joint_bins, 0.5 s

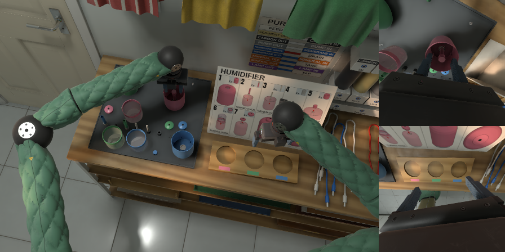R joints 110 78 -83 124 -71 109 -130, 549 -434 198, 0 0 -100, -1 -100 0, 110. L joints 104 14 -93 82 -77 92 -121, 825 -110 121, 0 -1 -100, -14 -99 1, 46. Torso joints 454. Base. Camera 147 -117 1330, 39 -3 -92, -8 -100 0

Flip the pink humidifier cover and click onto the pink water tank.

128 128 128 128 128 128 128 255 128 128 128 128 128 129 128 106 128 128 128 128
